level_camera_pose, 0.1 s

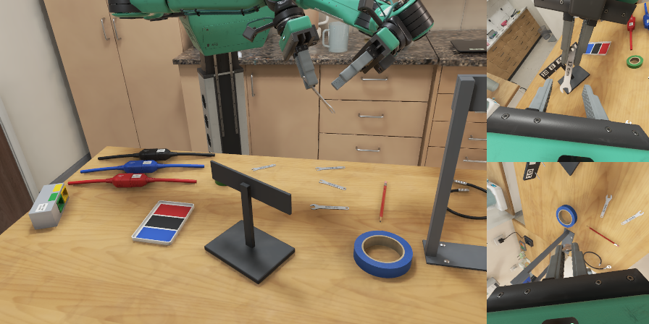R 123 272 813, 25 81 -53, -12 57 82, 13. L 191 275 820, -79 45 -41, -10 57 82, 50. Camera 1458, -4 49 87, 100 8 0
R531568453525581447488557582013 L548569455421545459490557582050

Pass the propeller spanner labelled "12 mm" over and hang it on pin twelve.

R527574451520585452478552583000 L556564460421545459490557582090
